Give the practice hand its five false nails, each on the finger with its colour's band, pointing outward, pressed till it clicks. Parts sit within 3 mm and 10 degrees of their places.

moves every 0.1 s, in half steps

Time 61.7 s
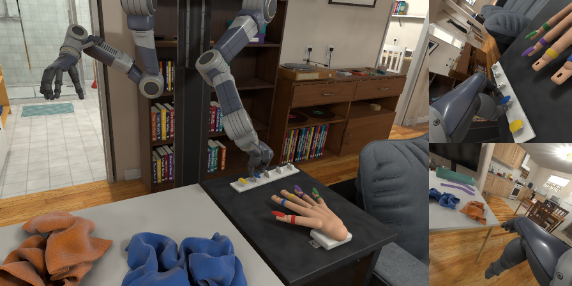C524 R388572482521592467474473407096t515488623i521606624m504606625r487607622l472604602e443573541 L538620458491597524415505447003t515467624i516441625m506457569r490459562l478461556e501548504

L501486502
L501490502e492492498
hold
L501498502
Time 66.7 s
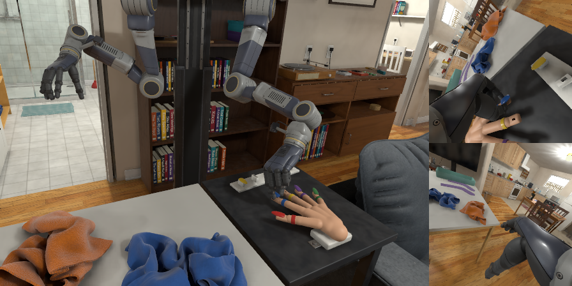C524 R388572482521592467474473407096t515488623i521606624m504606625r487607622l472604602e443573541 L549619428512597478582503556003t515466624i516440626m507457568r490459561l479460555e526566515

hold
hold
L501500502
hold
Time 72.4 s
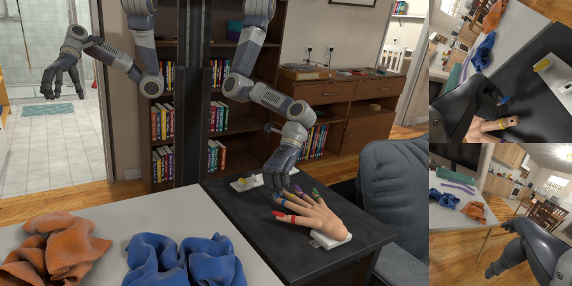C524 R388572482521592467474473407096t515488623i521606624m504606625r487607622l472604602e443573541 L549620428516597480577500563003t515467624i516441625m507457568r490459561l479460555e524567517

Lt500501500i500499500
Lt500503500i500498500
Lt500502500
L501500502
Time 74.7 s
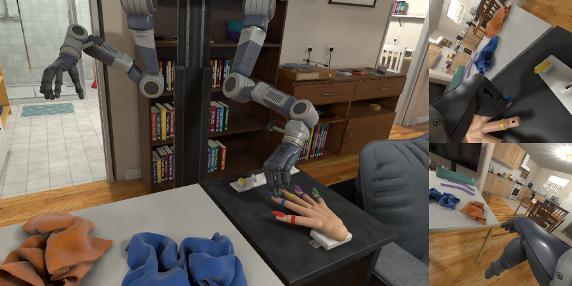C524 R388572483521592467474473407096t515488623i521606624m504606625r487607622l472604602e443573541 L548618428512597477578505562000t515460624i517449625m507457571r491460563l479461556e525567517

L502532503
L502536503r499499498
L504538502e498500497
hold
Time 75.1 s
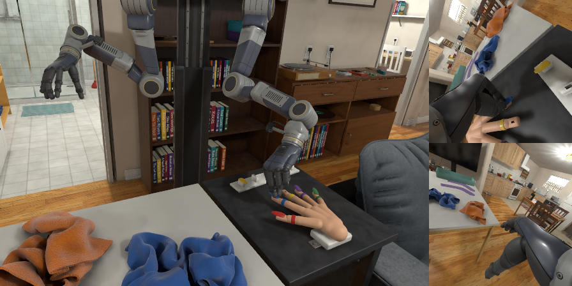C524 R388572483521592467474473407096t515488623i521606624m504606625r487607622l472604602e443573541 L548618428512596476578506562000t514461625i517450625m507457569r490459561l478460555e525567516

L502526503
L504514502
L504502502
L502492503
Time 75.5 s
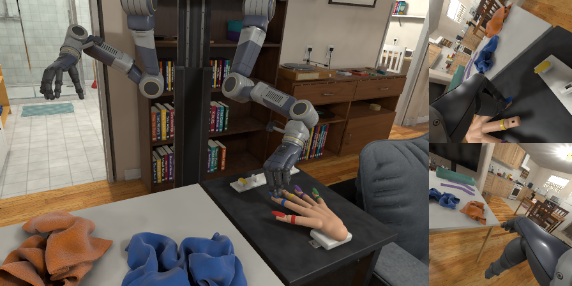C524 R388572482521592467474473407096t515488623i521606624m504606625r487607622l472604602e443573541 L548618428512597477578505562000t514460625i517449625m507457569r490459561l478460555e525567516

L502490503t501498499i500501500m500500501r500500501l501501501
Lt501505499i499493500m500500503r500500502l500500502
Lt500509500i498489500m500500505l500500503
L499500503t500509500i499489500r500500502l500500502
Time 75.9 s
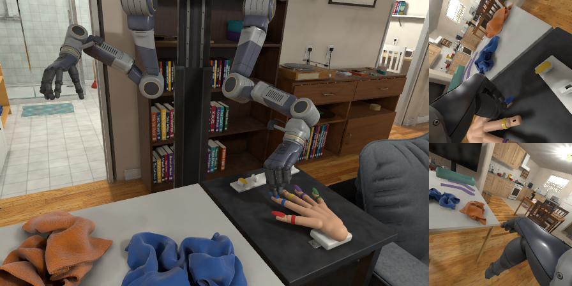C524 R388572482521592467474473407096t515488623i521606624m504606625r487607622l472604602e443573541 L549617428512597478578505562000t515462624i516446626m507457571r490459562l478460557e525567516

L498506501i499493500r500500502l500500502
L501510502r500500502
L501510502r500500502l501500501
L501510502t500495500i500504500r500501502l501501501
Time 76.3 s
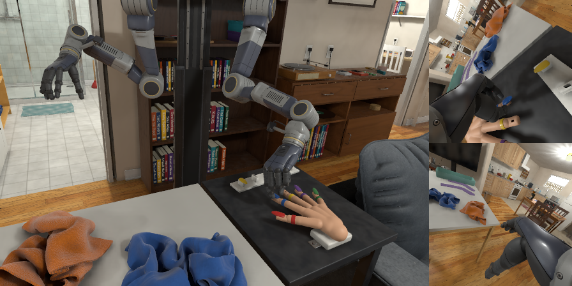C524 R388572482521592467474473407096t515488623i521606624m504606625r487607622l472604602e443573541 L549619428512597478578505562008t515470624i515437625m507457574r490459565l478460559e525567517

L501508502i501505500
Li501505500
Lt500499500i500501500
Lt501496498i501505498m500500499r500500498l500500499
Lm500500497r500500497l500500497
Lt501495499i501506499r500500497
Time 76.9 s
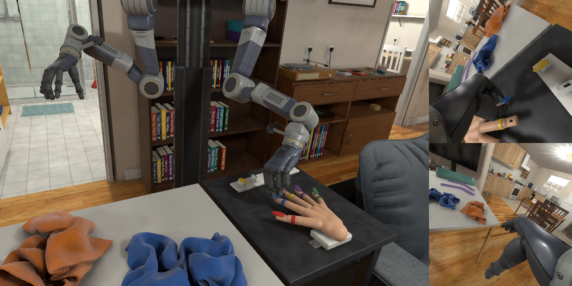C524 R388572482521592467474473407096t515488623i521606624m504606625r487607622l472604602e443573541 L549620428512597478578505562003t515467624i516441625m507456573r490460565l478461559e525567517

L499498503i500505499m500500497r500500497l501500497
L499494503m500500497r500499498l501499498
Lr500499498
L501494502
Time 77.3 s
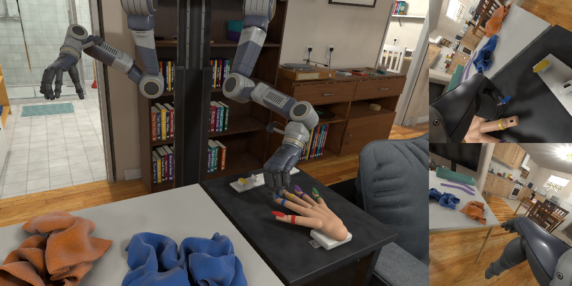C524 R388572482521592467474473407096t515488623i521606624m504606625r487607622l472604602e443573541 L549619428512597478578505562002t515466624i516441626m507456569r490459561l479460556e525567517

hold
hold
Lt500496499
hold
L501498502500498500500t500497499i500503499
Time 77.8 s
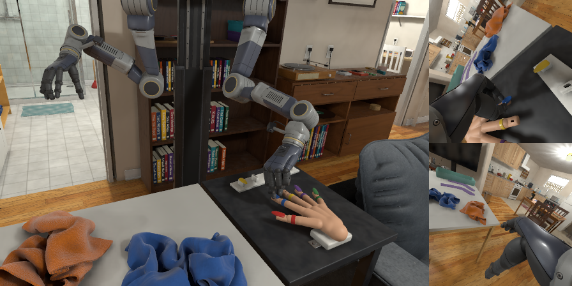C524 R388572482521592467474473407096t515488623i521606624m504606625r487607622l472604602e443573541 L549619428512597478578505562000t515465624i516443625m507456569r490459561l479460555e525567517

L499496503500494500500t500499500i500501500
L499490503500486500500t500501500i500499500
L496484505500470500500t500503500i499497500
L492480510500452500500t500507500i499492500m500500502r500500502l500500501e476512549
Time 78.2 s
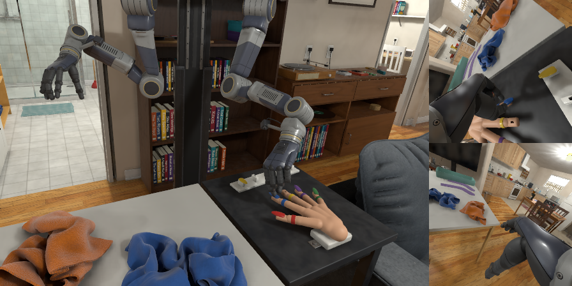C524 R388572482521592467474473407096t515488623i521606624m504606625r487607622l472604602e443573541 L548616428515597481566504575002t515466624i516442625m507456569r490459561l479460555e523568520

L487478513500434500500l500500502e472512563
L481476516500424500500m500500502r500501503e474510566
L481478518500420500500m500500502r500500502l500500502e468504556
L479482519498418501500m499500502r500500502e451490536
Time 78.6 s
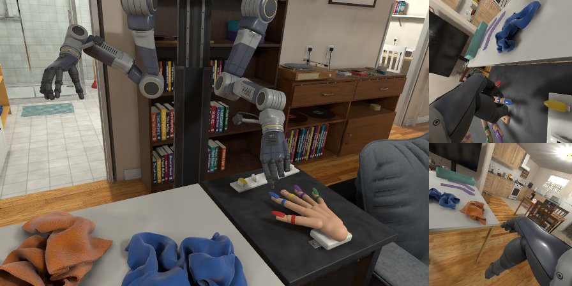C524 R388572482521592467474473407096t515488623i521606624m504606625r487607622l472604602e443573541 L545612432524597492516504599010t515471624i515435625m507456572r490460564l478460558e517570534

L476484519498418501500m499500502r500500502
L476488521500418500500m500500502l500501501
L473490525502414499500
L471492526503410501500m500500501
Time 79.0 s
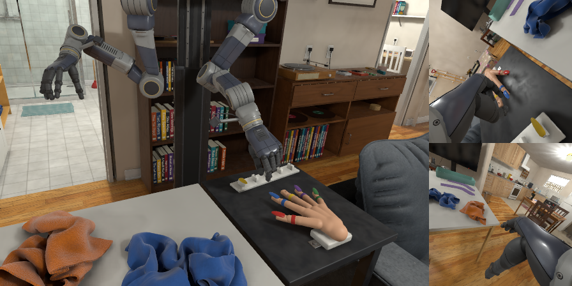C524 R388572482521592467474473407096t515488623i521606624m504606625r487607622l472604602e443573541 L539609438524597507454505589010t515471624i515435625m507457574r490460566l478461559e501563535

L473492525503408501500
L476492526502406499500
L477492528502406499500
L479494527502406499500
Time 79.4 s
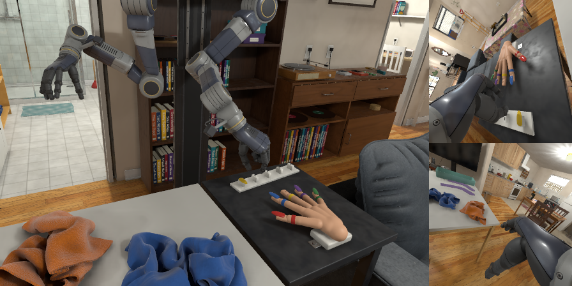C524 R388572482521592467474473407096t515488623i521606624m504606625r487607622l472604602e443573541 L533608444514597521408505538010t515471624i515435625m506457574r490460566l478461559e491552524

L479496524500406500500
L481498523500410500500
L484498521503418501500e516454421
L488500519501428502500e519460433
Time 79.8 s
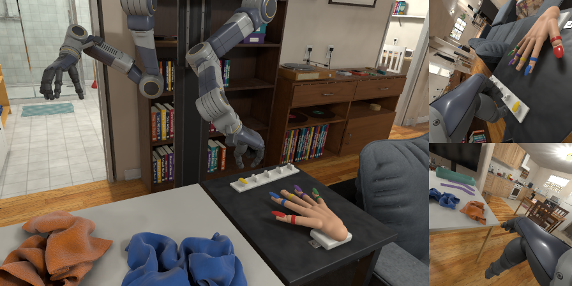C524 R388572482521592467474473407096t515488623i521606624m504606625r487607622l472604602e443573541 L529608448499597525403505475010t515471624i515435625m506457574r490460566l478461559e492543507

L491502517501442502500e522470450
L494502513501458502500
L496502509500472500500
L497504506500484500500
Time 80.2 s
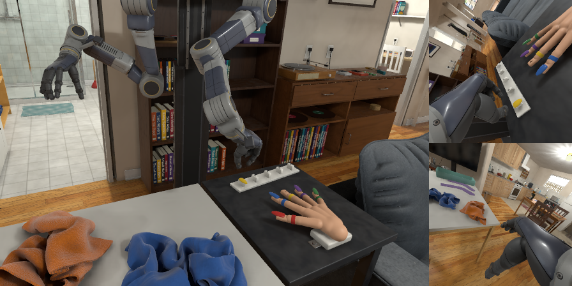C524 R388572482521592467474473407096t515488623i521606624m504606625r487607622l472604602e443573541 L527608450492597524414505449010t515471624i515435625m506457574r490460566l478461559e496538499

L499504505501492502500
hold
hold
L501500502
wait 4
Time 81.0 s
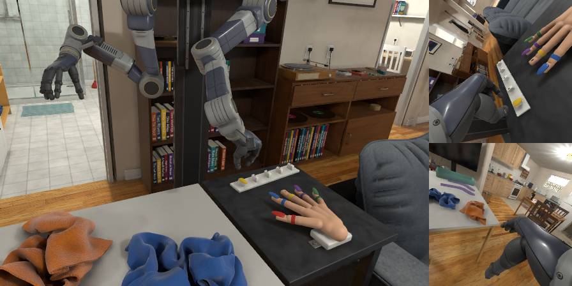C524 R388572482521592467474473407096t515488623i521606624m504606625r487607622l472604602e443573541 L527609451491597524416505446010t515471624i515435625m506457574r490460566l478461559e497538498

L502514503
L502528503
L504536502
L503540501
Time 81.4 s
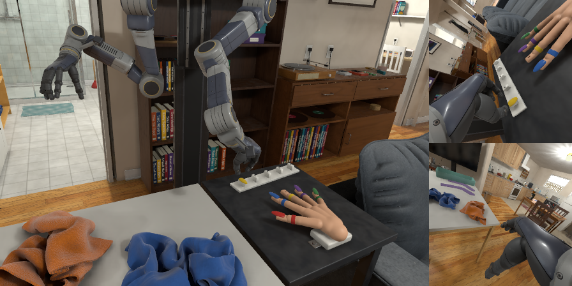C524 R388572482521592467474473407096t515488623i521606624m504606625r487607622l472604602e443573541 L527616451491597524416505446010t515471624i515435625m506457574r490460566l478461559e499539497

L501536502
L501530502t500497500i500504500
L501518502t500496500
L501510502i500505500
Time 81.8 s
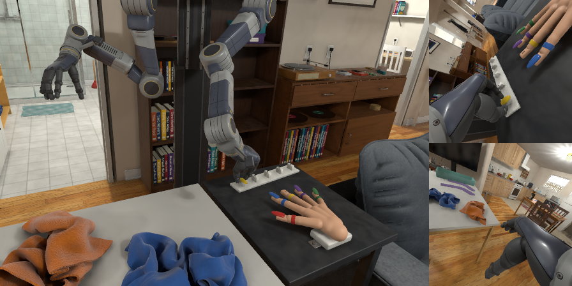C524 R388572482521592467474473407096t515488623i521606624m504606625r487607622l472604602e443573541 L527621451491597524416505446006t515468624i515438625m506457574r490460566l478461559e503541495

Lt500497500i501505500
Lt500497500i500501500
Li501503499m500500499r500500499l501500500
Lt501497499i501504499m500500497r500500497l501500498
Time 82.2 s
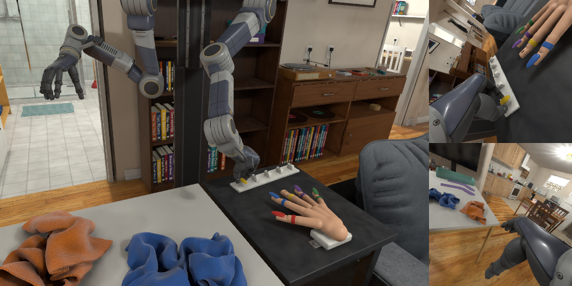C524 R388572482521592467474473407096t515488623i521606624m504606625r487607622l472604602e443573541 L527622451491597524416505446004t515467624i516440626m506456574r490460565l479461559e504541495

L501496502t501496499i501506499
L501492502m500500497r500500497l500500497
L501488502m500500497r500499498l500499498
L501486502t500495499r500499498
